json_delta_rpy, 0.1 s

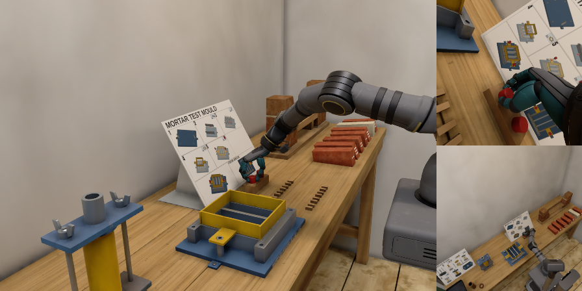R 613 -133 45, 1 1 -100, 91 42 1, 17, tips 15 27 103, 20 56 105, 4 57 104. Base. Camera 113 914 508, 49 -82 -29, -86 -50 -4

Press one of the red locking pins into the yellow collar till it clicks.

{"arm": {"position": {"x": 0.1, "y": 0.1, "z": 6.7}, "grip": 0.02}}
